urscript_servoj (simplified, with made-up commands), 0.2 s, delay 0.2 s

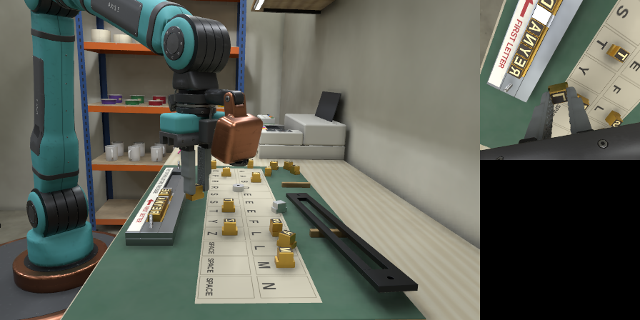R joints 30 4 107 0 69 1, 596 -314 90, 0 0 -100, 53 85 0, 19. Camera 777 -855 263, -19 96 -22, 98 20 3
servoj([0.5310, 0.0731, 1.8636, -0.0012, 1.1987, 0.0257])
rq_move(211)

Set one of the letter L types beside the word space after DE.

servoj([0.4914, -0.0231, 1.9714, 0.0008, 1.1938, -0.9051])
rq_move(255)
